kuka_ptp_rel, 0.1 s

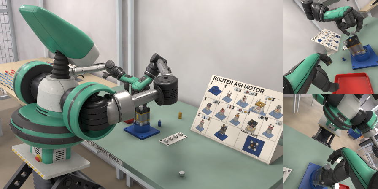R joints 103 15 -88 69 129 -107 -105, 450 -12 158, 0 0 -100, -97 23 0, 29, tips 15 25 125, 24 69 125, 7 68 125, -10 41 66, -21 39 60. L joints 77 57 -67 93 116 -50 -47, 567 145 121, 15 -31 -94, -37 86 -34, 68, tips 15 -5 125, 24 -88 125, 6 -88 125, -10 -40 66, -22 -39 60. Torso joints 230. Base. Camera -512 -1039 722, 64 68 -34, 73 -68 1

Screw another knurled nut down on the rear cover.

R: PTP_REL {A1 0.06, A2 -0.23, A3 0.01, A4 -0.18, A5 0.01, A6 -0.08, A7 0.02}
R: GRIP(28.1)
L: PTP_REL {A1 -0.07, A2 0.14, A3 0.07, A4 0.06, A5 0.13, A6 0.00, A7 -0.12}
L: GRIP(68.2)
